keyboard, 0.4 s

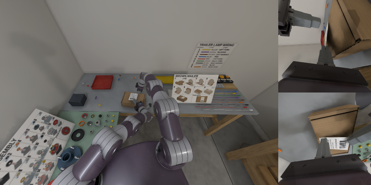R -7 744 640, -22 97 4, -17 0 -99, 0. L -44 762 551, -51 20 84, -3 97 -25, 0. Base. Camera 866, 0 76 65, 100 0 0

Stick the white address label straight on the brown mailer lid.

R> a33 f13 w5 i1 l2 L> a1 f16 s4
